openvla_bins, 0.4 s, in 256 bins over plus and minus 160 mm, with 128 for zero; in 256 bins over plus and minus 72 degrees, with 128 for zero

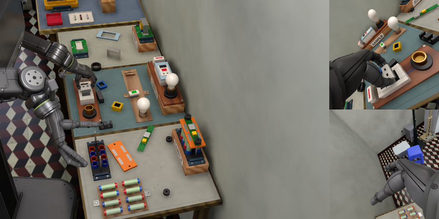R -181 82 1041, 89 33 31, -23 92 -31, 81, tips 13 -10 103, 18 89 104, 3 90 105, -11 90 102, -24 88 86. L -331 -99 1825, -5 70 71, -96 15 -22, 38, tips 13 -12 105, 20 -63 105, 5 -63 106, -8 -35 48, -18 -35 43. Base. Camera 1339, 6 -70 -71

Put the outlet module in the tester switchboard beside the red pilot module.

128 128 128 128 128 128 255 128 128 128 128 128 128 128 128 128 128 128 128 128 128 128 127 129 128 128 128 128 74 128 128 128 128 128 128 128 128 128 128 128 128 128 128 128 128 128 128
